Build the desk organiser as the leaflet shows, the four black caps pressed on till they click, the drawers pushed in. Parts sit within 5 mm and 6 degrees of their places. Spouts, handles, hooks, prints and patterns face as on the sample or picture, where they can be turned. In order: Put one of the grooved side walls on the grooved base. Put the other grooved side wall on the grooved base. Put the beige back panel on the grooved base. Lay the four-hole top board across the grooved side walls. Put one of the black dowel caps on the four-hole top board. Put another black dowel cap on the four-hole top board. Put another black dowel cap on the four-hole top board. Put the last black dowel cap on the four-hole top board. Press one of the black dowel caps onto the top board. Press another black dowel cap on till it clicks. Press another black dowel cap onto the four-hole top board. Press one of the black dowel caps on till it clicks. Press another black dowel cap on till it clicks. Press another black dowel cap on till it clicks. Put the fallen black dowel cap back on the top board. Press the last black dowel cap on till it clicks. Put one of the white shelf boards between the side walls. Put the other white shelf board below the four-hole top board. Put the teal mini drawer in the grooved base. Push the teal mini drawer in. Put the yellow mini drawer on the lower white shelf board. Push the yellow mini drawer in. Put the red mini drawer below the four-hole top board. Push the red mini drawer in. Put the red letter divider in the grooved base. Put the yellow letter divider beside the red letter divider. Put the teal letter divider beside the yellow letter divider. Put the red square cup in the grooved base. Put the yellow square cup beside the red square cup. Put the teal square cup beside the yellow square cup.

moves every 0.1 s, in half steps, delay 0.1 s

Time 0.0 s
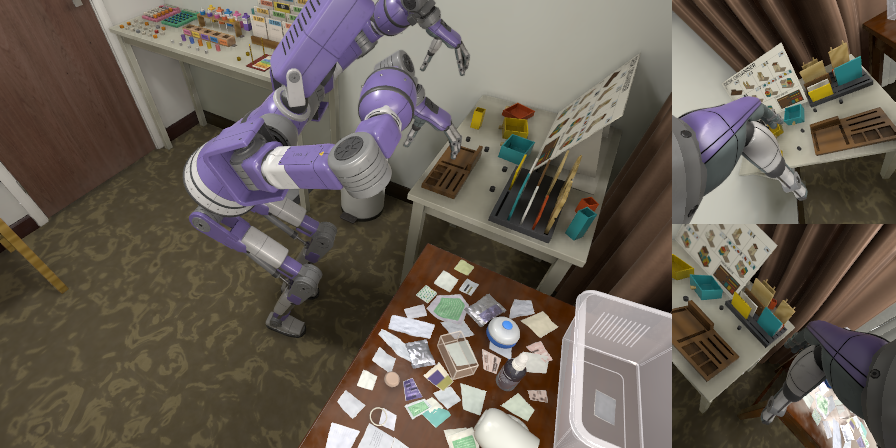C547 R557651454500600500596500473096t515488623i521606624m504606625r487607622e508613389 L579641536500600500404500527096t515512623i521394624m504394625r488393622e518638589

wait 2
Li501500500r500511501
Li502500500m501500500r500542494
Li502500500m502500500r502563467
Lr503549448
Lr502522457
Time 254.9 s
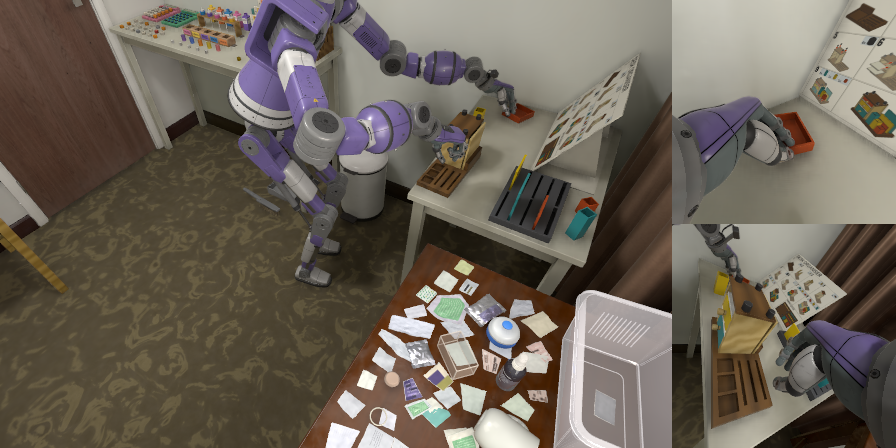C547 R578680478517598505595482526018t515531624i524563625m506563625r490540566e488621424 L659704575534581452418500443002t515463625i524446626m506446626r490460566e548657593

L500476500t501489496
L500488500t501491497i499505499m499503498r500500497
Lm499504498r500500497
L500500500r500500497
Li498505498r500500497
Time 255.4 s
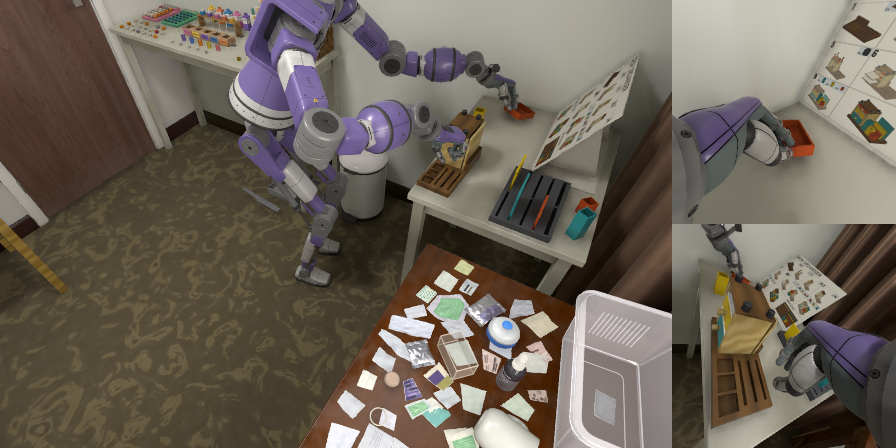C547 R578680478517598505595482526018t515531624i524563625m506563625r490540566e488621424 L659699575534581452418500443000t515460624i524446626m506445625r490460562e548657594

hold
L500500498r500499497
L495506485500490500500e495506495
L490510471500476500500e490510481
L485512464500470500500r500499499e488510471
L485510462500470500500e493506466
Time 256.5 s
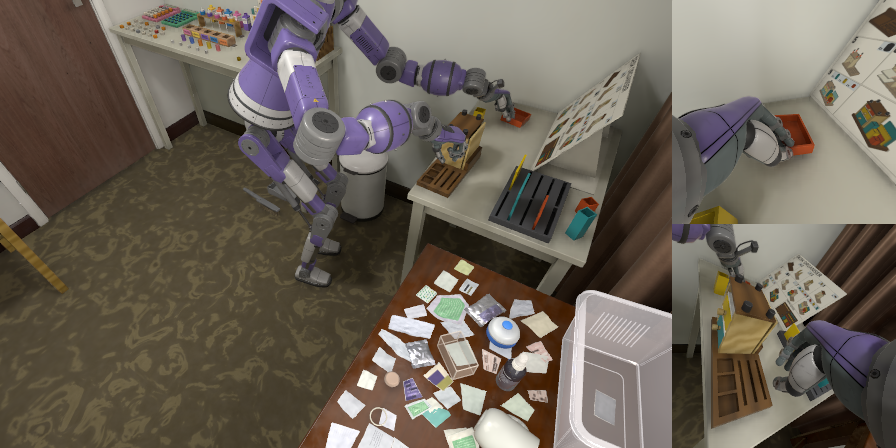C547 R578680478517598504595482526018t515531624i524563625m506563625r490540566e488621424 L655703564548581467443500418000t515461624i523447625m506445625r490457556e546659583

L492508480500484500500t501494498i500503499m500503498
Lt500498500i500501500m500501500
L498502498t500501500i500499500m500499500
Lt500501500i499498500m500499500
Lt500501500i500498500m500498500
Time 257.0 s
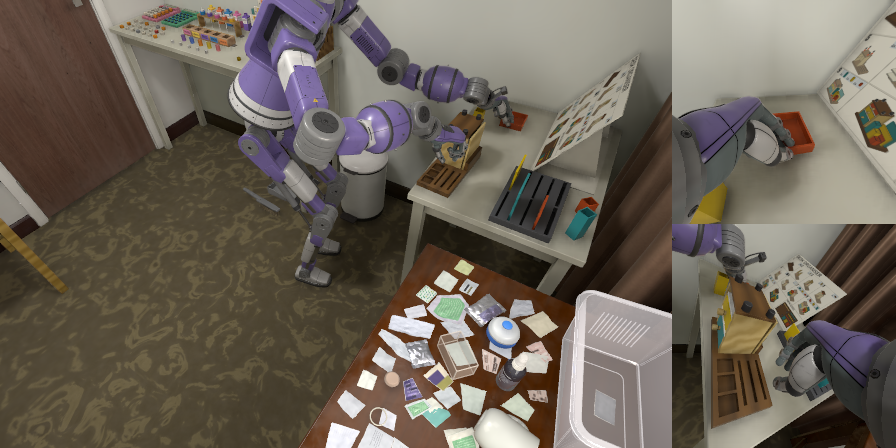C547 R578679478517598504595482526018t515531624i524563625m506563625r490540566e488621424 L653705559552581473454500411002t514462624i524446626m506445625r490457556e547657577

Lt500502500i500497500m500497500
Lt500505500i500493500m500494500r500501502
Lt501507500i500491500m500493500r500501505
Lr500501505
Li500497500r500501506
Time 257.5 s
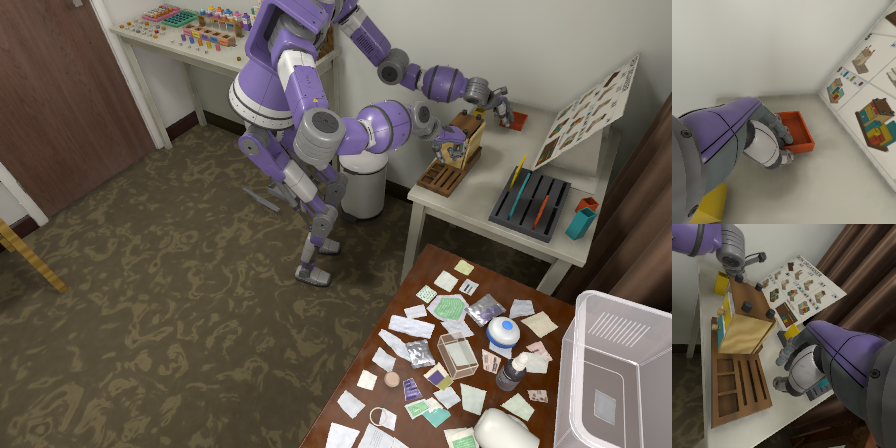C547 R578680478517598505595482526018t515531624i524563625m506563625r490540566e488621424 L653705559552581473454500411014t515467624i523439626m506438625r490458558e547657577

Lr500501505
Lt500501500r500501504
L500496500500498500500
L500472500
L500450500
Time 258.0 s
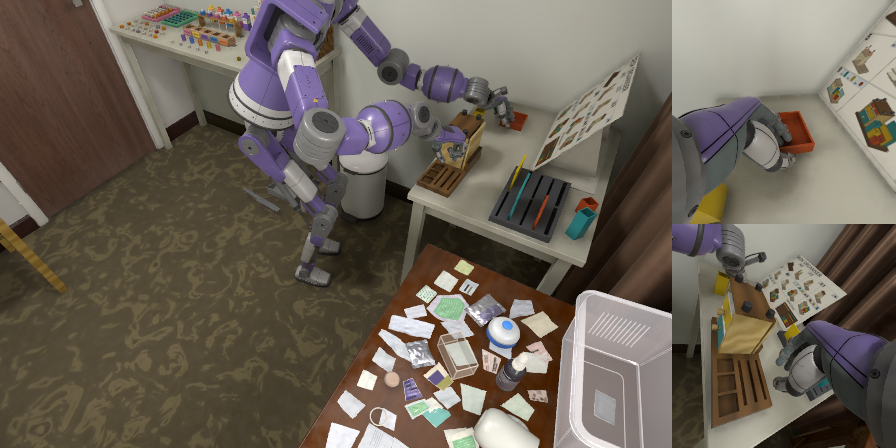C547 R578680478517598505595482526018t515531624i524563625m506563625r490540566e488621424 L653705559552581473454500411020t515470624i523436626m506436625r490460565e547657577

L500460500
L500486500
hold
hold
hold
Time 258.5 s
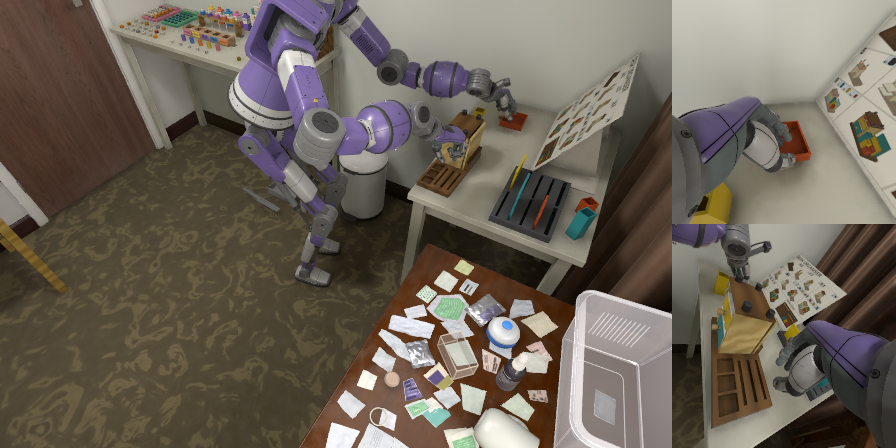C547 R578680478517598505595482526018t515531624i524563625m506563625r490540566e488621424 L653698559552581473455500411020t515471624i523436626m506436625r490460566e546657577

L504492503506516501500
L507486506512530501500e505504544
L510484510514536501500e510500559
L508488510514536503500e512496562
L506486509514536503500e509494555
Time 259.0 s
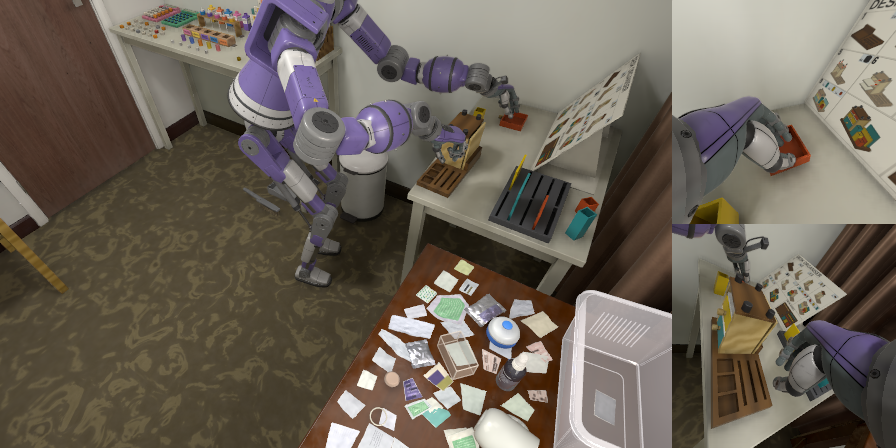C547 R578679478517598505595482526018t515531624i524563625m506563625r490540566e488621424 L654695560546584470437506422020t515471624i523436626m506436625r490460566e547658584

L506488511514536503500e504496542
L505488515514536501500
L505492515516534501500
L505492517516536501500
L505492515516536501500
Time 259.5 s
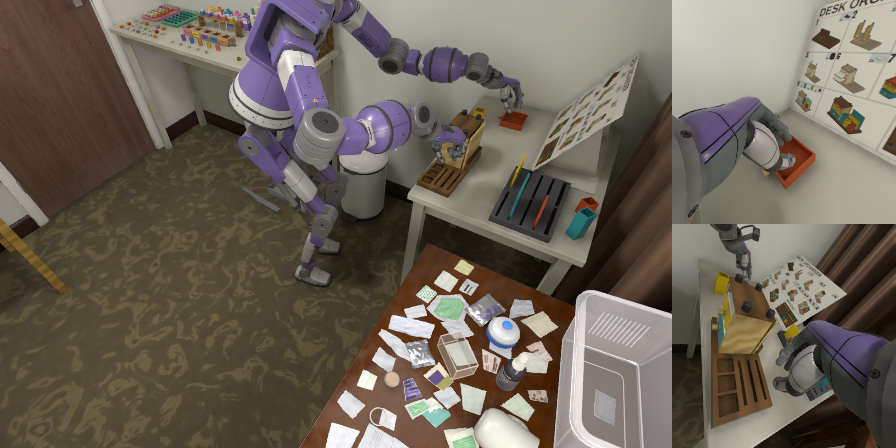C547 R578680478517598505595482526018t515531624i524563625m506563625r490540566e488621424 L655692563534589469416514448020t515471624i523436626m506436625r490460566e549656595

L505496517514534501500
L505496517515534499500
L505498517516534499500
L503500517516536499500
L503502517516534499500
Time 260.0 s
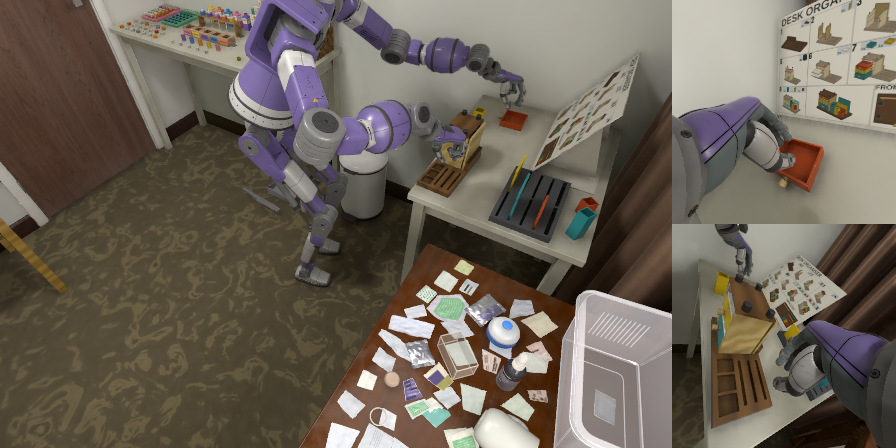C547 R578680478517598505595482526018t515531624i524563625m506563625r490540566e488621424 L656692568525593473404520479020t515471624i523436626m506436625r490460566e551652605

L502502519517534497500
L501506516517536497500
L499510514517536497500
L499510512515534497500
L499512512515534497500
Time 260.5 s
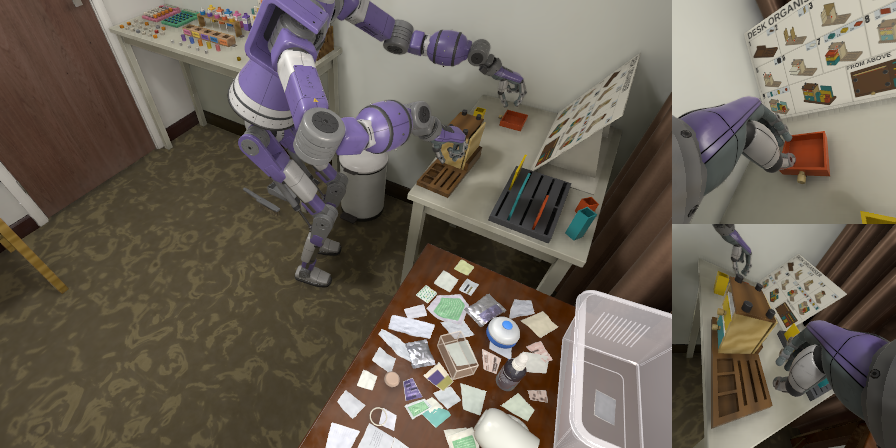C547 R578680478517598505595482526018t515531624i524563625m506563625r490540566e488621424 L656693572520596480403522511020t515471624i523436626m506436625r490460566e554647612

L500514510515536497500
L496516507515536497500
L497516505515536497500
L495516503515532497500
L498508500509520498500
